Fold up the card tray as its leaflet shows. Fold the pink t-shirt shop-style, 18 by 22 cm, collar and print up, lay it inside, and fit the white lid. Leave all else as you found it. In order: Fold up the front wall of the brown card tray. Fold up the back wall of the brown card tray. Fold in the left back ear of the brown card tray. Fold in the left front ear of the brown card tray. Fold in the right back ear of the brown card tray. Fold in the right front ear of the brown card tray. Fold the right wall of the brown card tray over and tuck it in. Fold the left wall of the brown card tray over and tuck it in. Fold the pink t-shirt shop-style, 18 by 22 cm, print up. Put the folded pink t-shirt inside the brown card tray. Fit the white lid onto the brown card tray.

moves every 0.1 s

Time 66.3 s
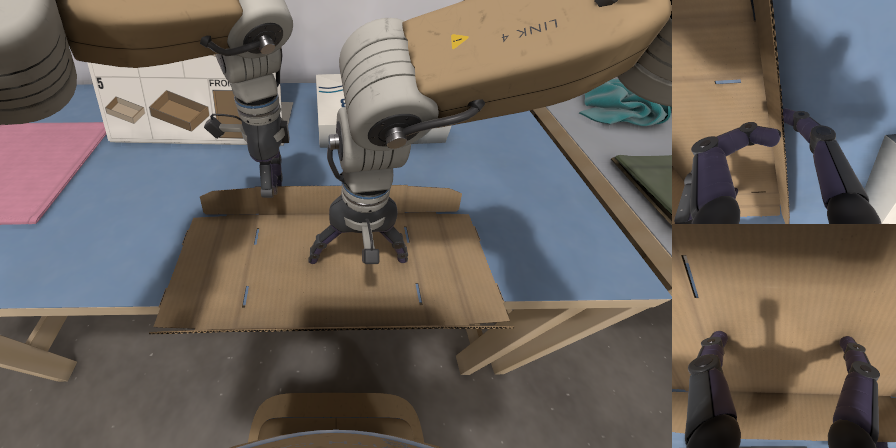C552 R509604313500600500400500499126t500425646i500575646e556511297 L472595345500600500499500600000t500502647i500489608e444515299 E500552

L500494489t500490494e493490498
Rt500508503 L500495489t500490494e493493499
Ri500494503 L500496488t500490494e494496500
L500496488
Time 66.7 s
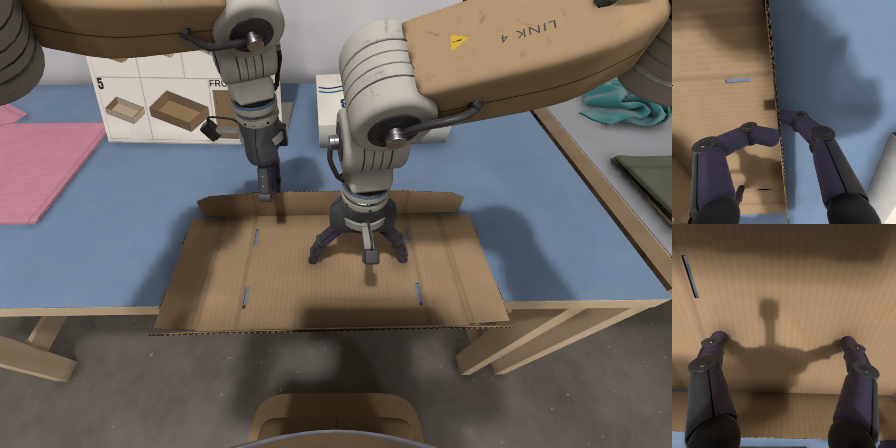C552 R509604313500600500400500499126t500425646i500576646e556511297 L472594342500600500499500600000t500501646i500489608e440512299 E500552

Ri500493503 L500497489
L500498489
L500499488t500491495
Ri500492503 L500500488e496494498
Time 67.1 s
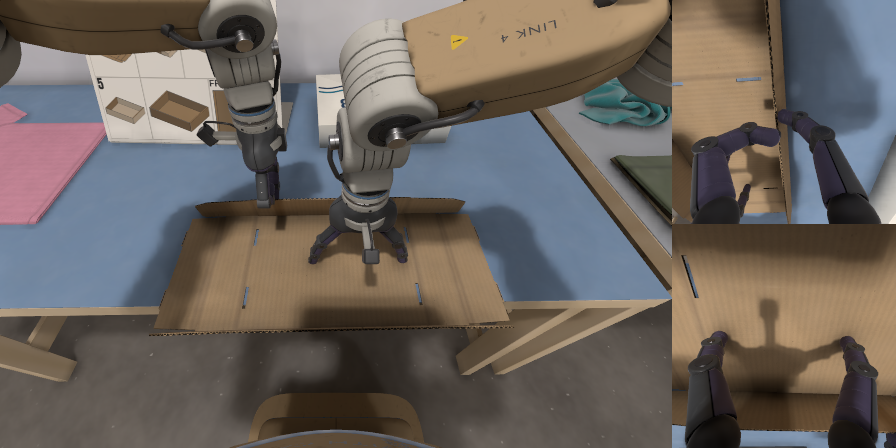C552 R509604314500600500400500499126t500425646i500575646e556511297 L472593338500600500499500600000t500500646i500489608e437510299 E500552

L500501489
L500501490
Ri500491503 L500501492
Lt500492496
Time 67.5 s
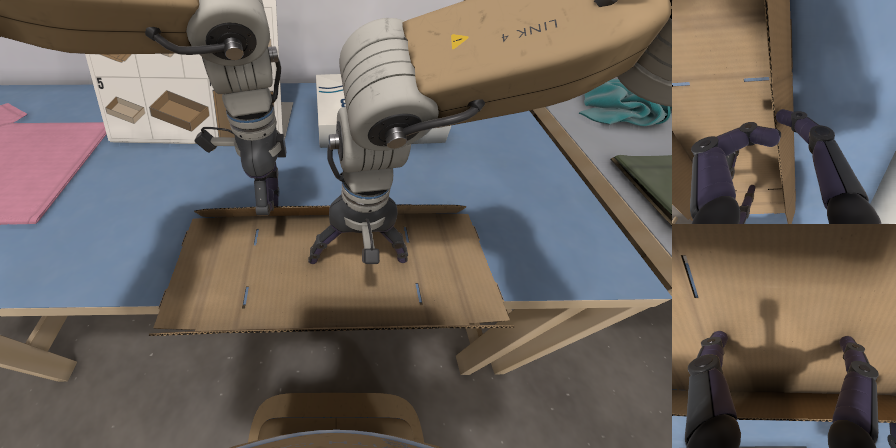C552 R509604314500600500400500499126t500425646i500575646e556511297 L472594335500600500499500600000t500499645i500489608e435508298 E500552

hold
Rt500509503i500491504 Lt500493497
Lt500494497
Ri500490504
L500501496t500495497
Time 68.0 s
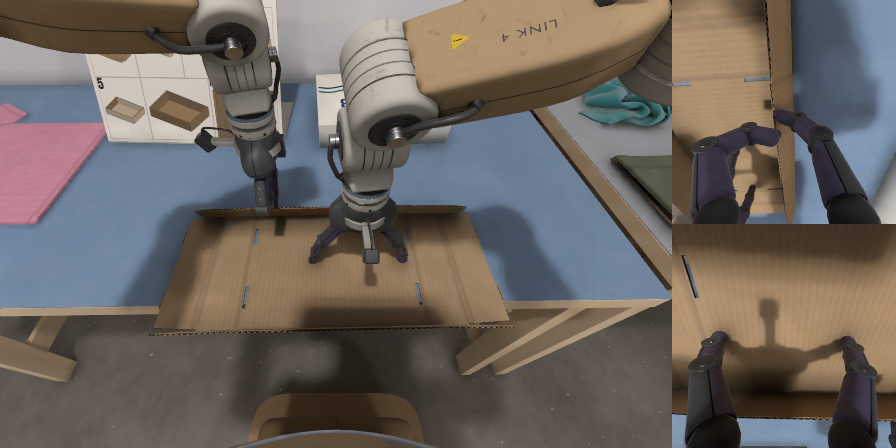C552 R509604314500600500400500499126t500425646i500575646e556511297 L472594335500600500499500600000t500498645i500489608e435508298 E500552

Lt500495498
Ri500489504 L501501495t500496498
L501502494
L501503494t500496498
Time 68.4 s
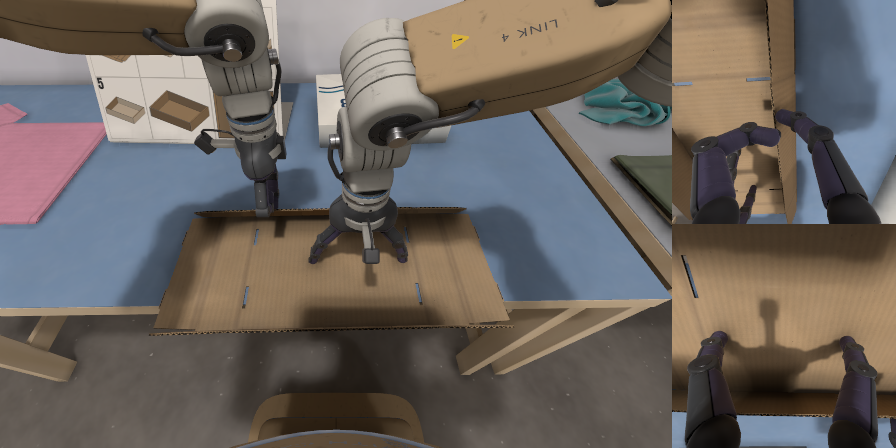C552 R509604314500600500400500499126t500425646i500575646e556511297 L472594334500600500499500600000t500498646i500489608e434508298 E500552

L501503494t500496498
Rt500510504i500488504 L501503494t500497498
L501503494
L501504494
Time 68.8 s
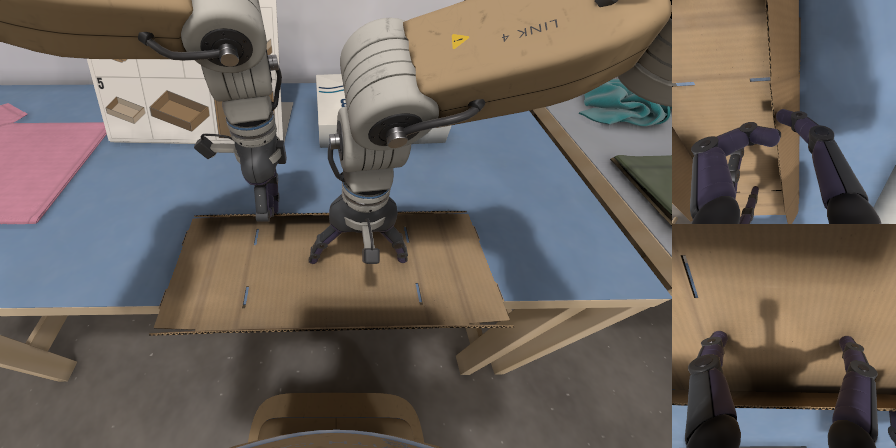C552 R509604314500600500400500499126t500425646i500575646e556511297 L472595333500600500499500600000t500499646i500489608e433509298 E500552

L501504495
Ri500488504 L501503495t500497499
hold
Ri500487504 L500499500500500500500
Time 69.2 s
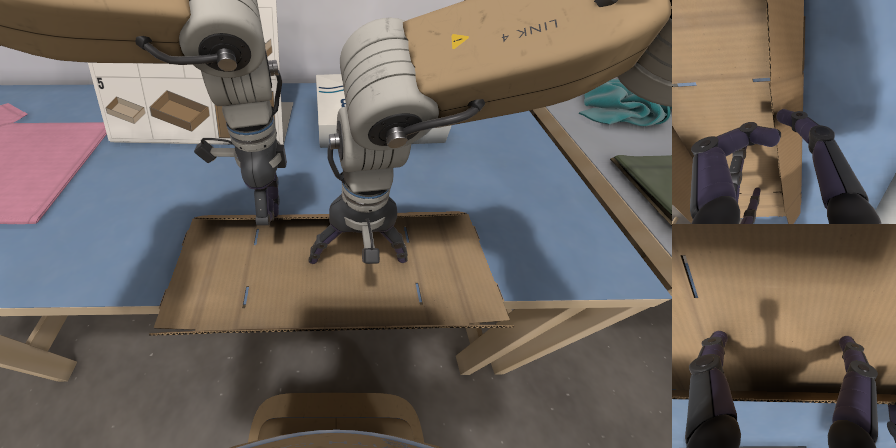C552 R509604314500600500400500499126t500425646i500575646e556511297 L472596332500600500499500600000t500500646i500489608e433509298 E500552

hold
Rt500511503
hold
Lt500498499
hold
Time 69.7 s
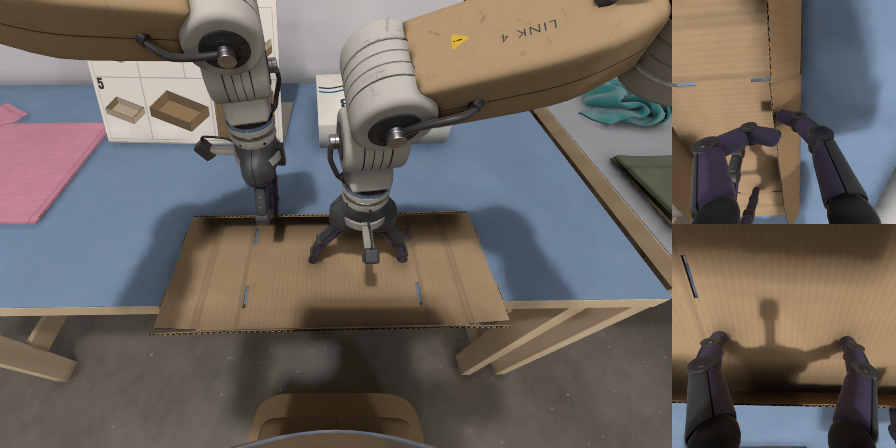C552 R509604314500600500400500499126t500425645i500575646e556511297 L472595333500600500499500600000t500499646i500489608e433509298 E500552

Rt500511504i500486505 L501501499
L501500501499500501500
L501498504
Ri500485505 L500497507t500499500
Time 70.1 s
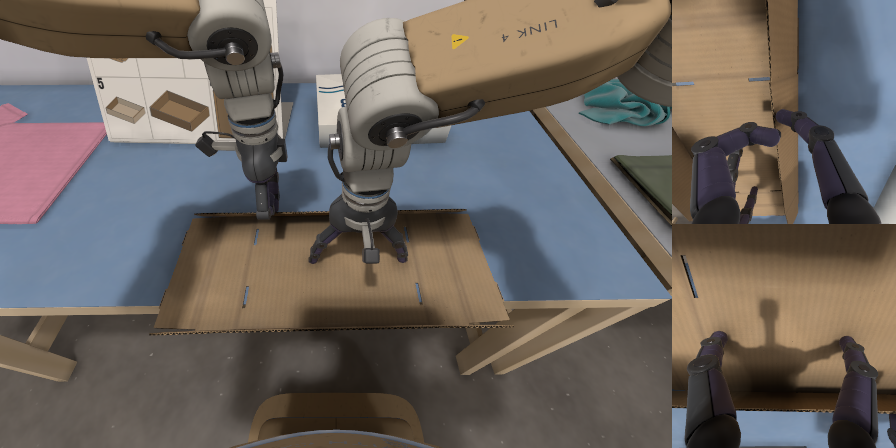C552 R509604314500600500400500499126t500425646i500575646e556511297 L472594334499600500499500600000t500499645i500489608e435509298 E500552

L500496509
L500496509
Rt500512504 L500497509t500501500
L500498510500500500500
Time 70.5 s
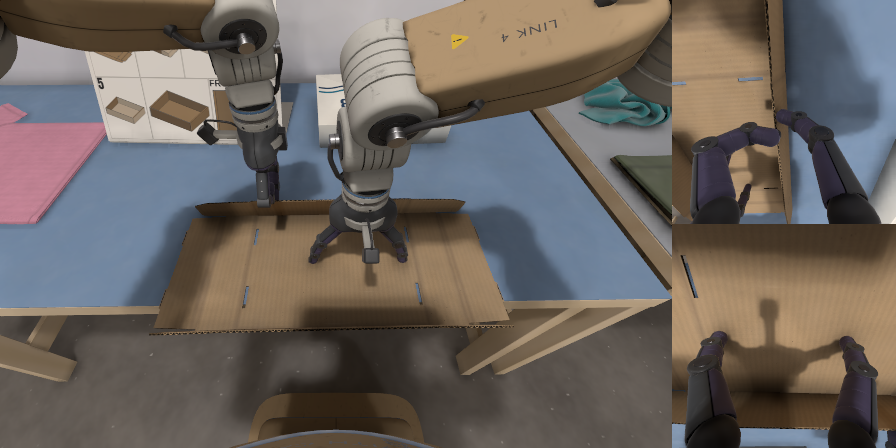C552 R509604314500600500400500499126t500425646i500575646e556511297 L472593339499600499499501600000t500499646i500489608e438509298 E500552

Ri500484505 L500499511
L500500511
L500500510t500499500
L500501510
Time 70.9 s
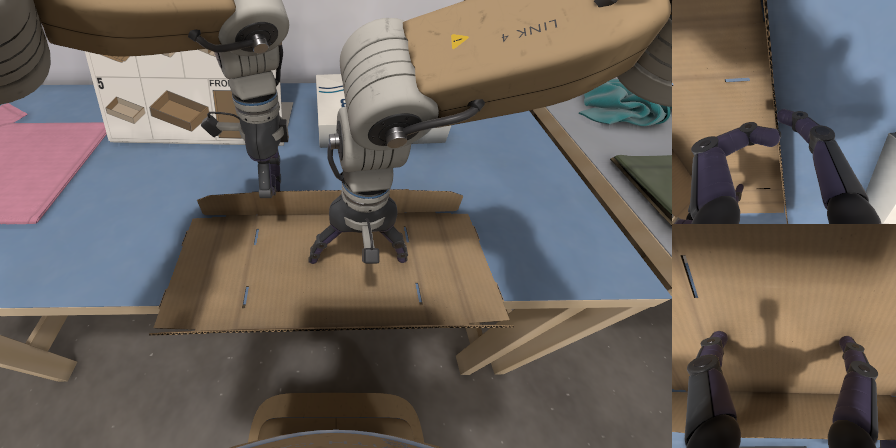C552 R509604314500600500400500499126t500425646i500575646e556511297 L472593344500600499499501600000t500500646i500489608e443511298 E500552

Rt500512505 L501502510
Ri500483505 L501502508
L500500504t500501500
hold
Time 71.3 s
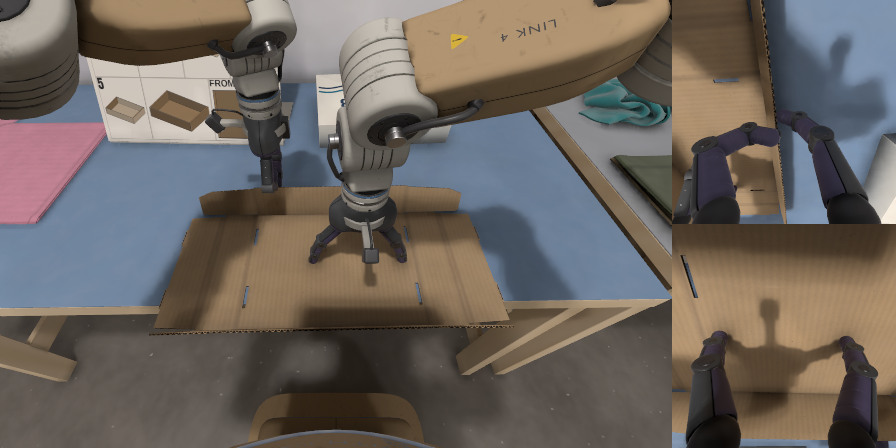C552 R509604314500600500400500499126t500425646i500574646e556511297 L472594347500600499499501600000t500500646i500489608e447514298 E500552

Rt500512504 L500499500
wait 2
Ri500483505
Rt500511503
L500500499
hold
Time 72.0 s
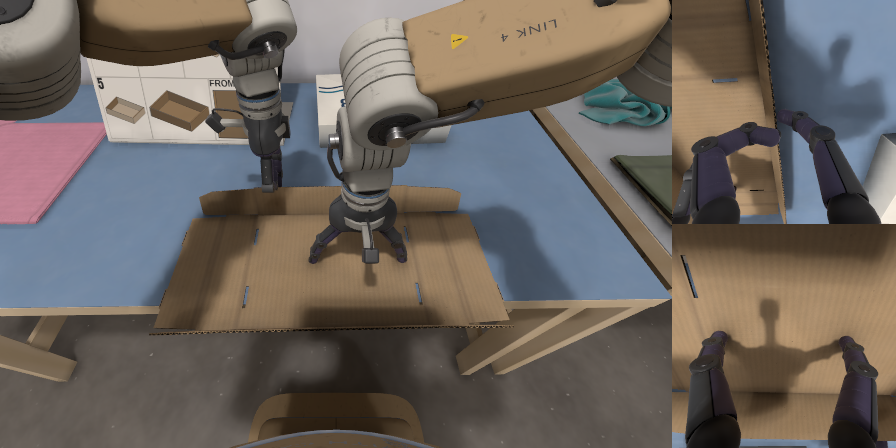C552 R509604314500600500400500499126t500425646i500574646e556511297 L472594347500600499499501600000t500500646i500489608e448514298 E500552

hold
L497492500501501500500
L493485501502502500500
Ri500482506 L488482501503506500500
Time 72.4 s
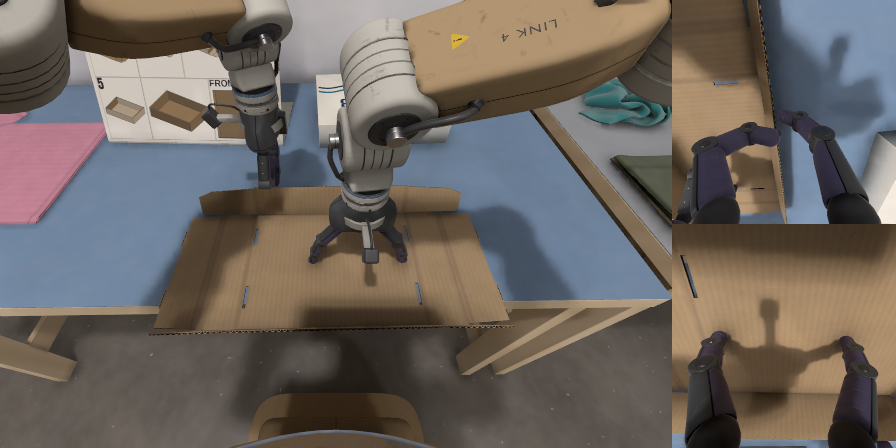C552 R509604314500600500400500499126t500425646i500574646e556511297 L471591348500600501500499600000t500500646i500489608e446512298 E500552

L484484500503510500500
L482488500502514500500
L483492500501516501500
L483495499501517501500
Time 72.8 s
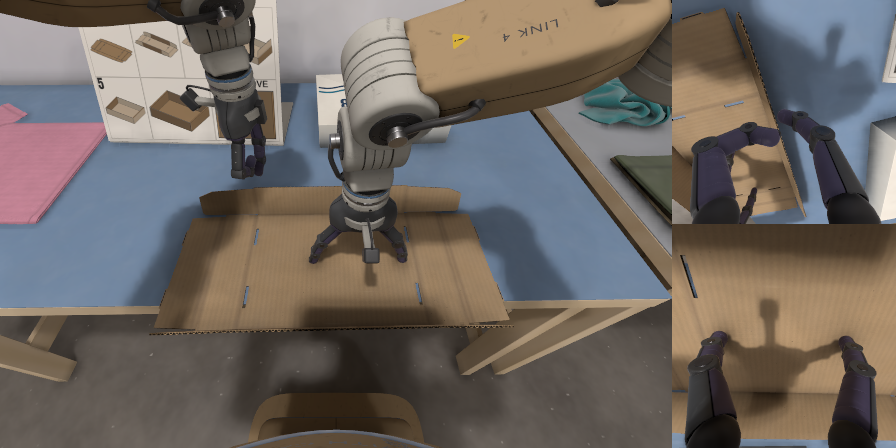C552 R509604314500600500400500499126t500425646i500574647e556511297 L464587349500600504520496598000t500500646i500489608e438506297 E500552

Ri500482505 L483496499501517501500
L483496499501518501500
Rt500512504 L484495500501517501500e488498500
L483495500500517501500e488499500
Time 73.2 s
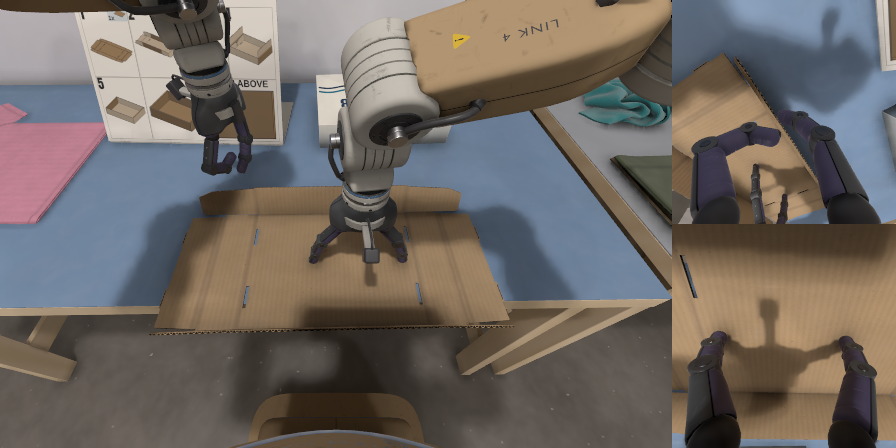C552 R509604314499600500400499499126t500425646i500574647e556511297 L457585349500600506544495589000t500500646i500489608e431503296 E500552

L484496499500517501500e488499499
L487497499501514501500e490499499
L491497499501509501500e493501500
L495497500500505501500
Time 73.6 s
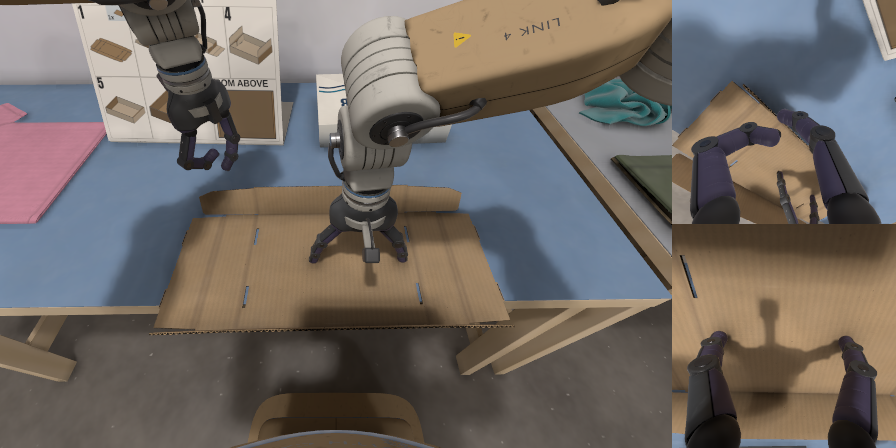C552 R509604314500600500400500499126t500425646i500574647e556511297 L451584349500600507562494578000t500500646i500489608e426502295 E500552

Rt500512505
L501499499
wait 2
Rt500512504
hold
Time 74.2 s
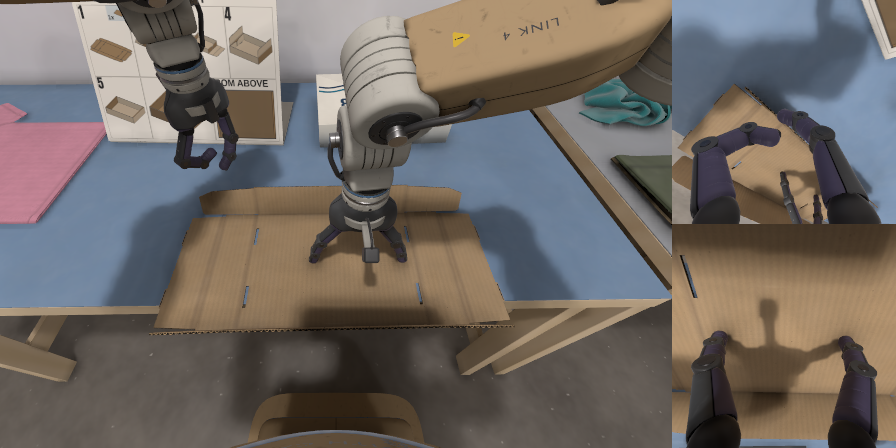C552 R509604314500600500400500499126t500425646i500574647e556511297 L450584349500600506563495577000t500500646i500489608e426502295 E500552

L502498500
hold
L501499499
hold
Rt500511503
Lt500504502i500500504
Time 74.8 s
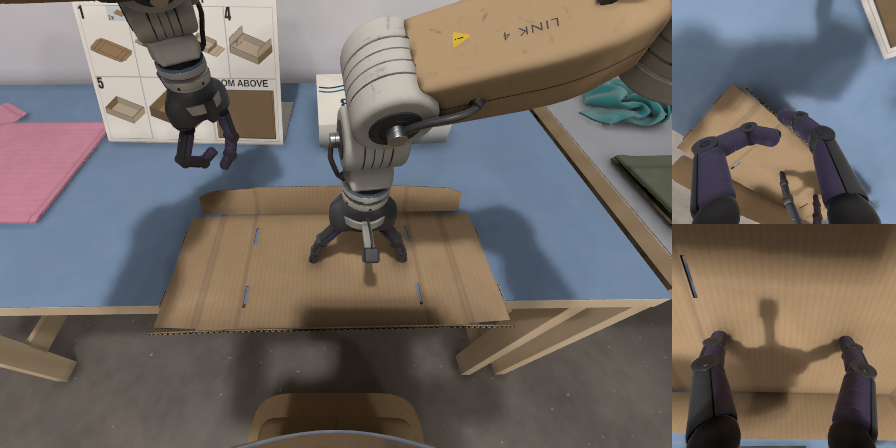C552 R509604314500600500400500499126t500425646i500574647e556511297 L451584349500600506563495577000t500500646i500489608e426502295 E500552

Lt500521506i500491521
Lt500547507i500467537
Lt500556501i500451532
Lt500551494i500449516
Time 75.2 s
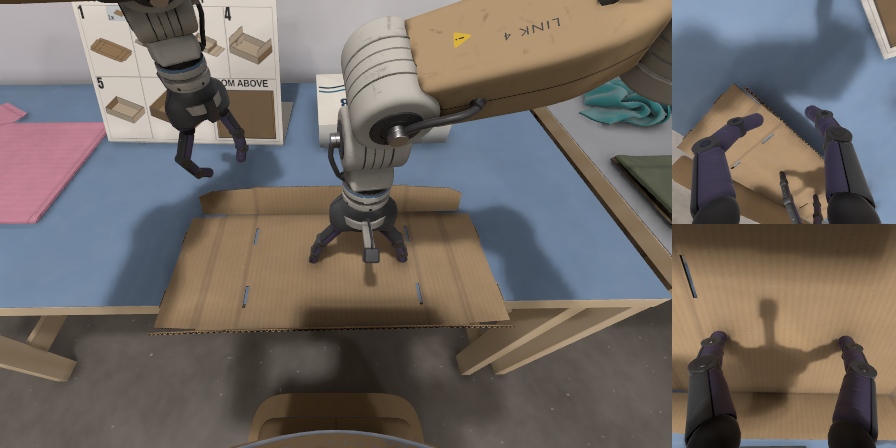C552 R509604314499600500400499499126t500425646i500574647e556511297 L451584349500600506563495577069t500545653i500459645e426502295 E500552

Li500468502
Lt500514495i500485498
hold
hold
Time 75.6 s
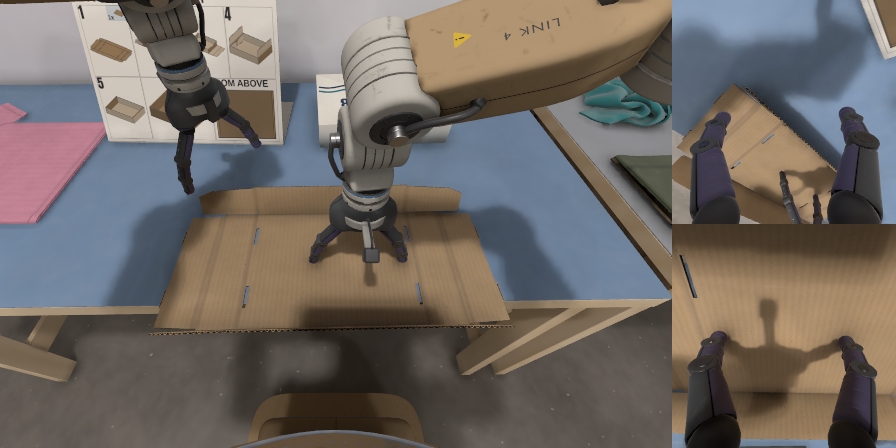C552 R509604314499600500400499499126t500425646i500574647e556511297 L451584349500600506563495577126t500574646i500427647e426502295 E500552

L497500498501504500500i500499500
L492501497501508501500
Rt500512504 L487502497501513502500e486501499
L484502497502516502500e481502499
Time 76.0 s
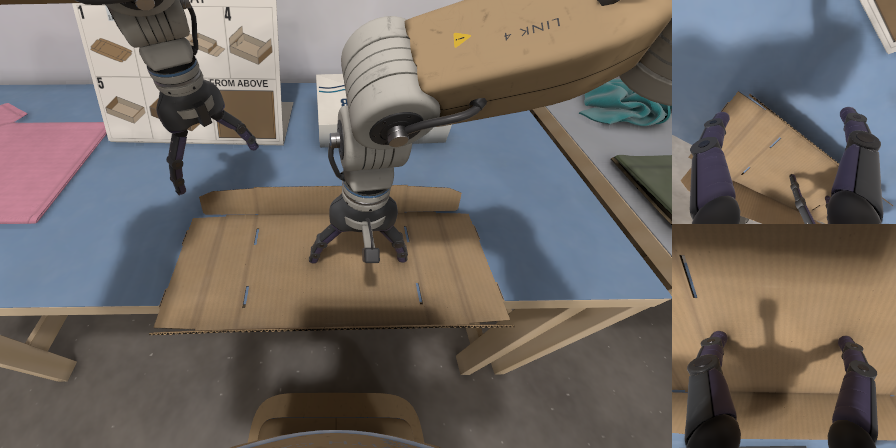C552 R509604314499600500400499499126t500425646i500574647e556511297 L447584349499600508572495570126t500575646i500426646e422502295 E500552

Ri500483505 L482503496502518502500
L482503495502519502500
L481503495502519502500e480503497
L482503496501518502500
